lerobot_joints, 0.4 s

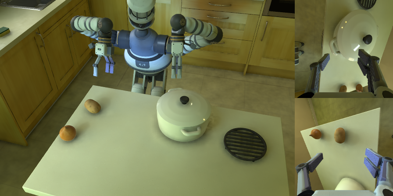R joints 153 20 84 82 -76 -91 -20, 485 -72 171, 45 1 -89, -88 15 -45, 111. L joints 165 48 77 91 -73 -103 -39, 435 282 203, 39 10 -91, 90 17 40, 80. Torso joints 388. Camera 1428 448 945, -71 -22 -67, -28 96 -2
{"right_j1.pos": 152.8, "right_j2.pos": 20.4, "right_j3.pos": 84.4, "right_j4.pos": 82.2, "right_j5.pos": -75.7, "right_j6.pos": -91.5, "right_j7.pos": -19.9, "right_grip.pos": 92, "left_j1.pos": 165.0, "left_j2.pos": 47.7, "left_j3.pos": 76.5, "left_j4.pos": 90.6, "left_j5.pos": -73.5, "left_j6.pos": -103.4, "left_j7.pos": -38.6, "left_grip.pos": 67, "t1.pos": 388.1}

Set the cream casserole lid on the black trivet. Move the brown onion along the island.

{"right_j1.pos": 146.2, "right_j2.pos": 25.1, "right_j3.pos": 78.7, "right_j4.pos": 86.0, "right_j5.pos": -95.1, "right_j6.pos": -75.1, "right_j7.pos": -59.1, "right_grip.pos": 92, "left_j1.pos": 161.7, "left_j2.pos": 51.0, "left_j3.pos": 80.5, "left_j4.pos": 98.7, "left_j5.pos": -90.4, "left_j6.pos": -98.7, "left_j7.pos": -74.9, "left_grip.pos": 67, "t1.pos": 387.3}
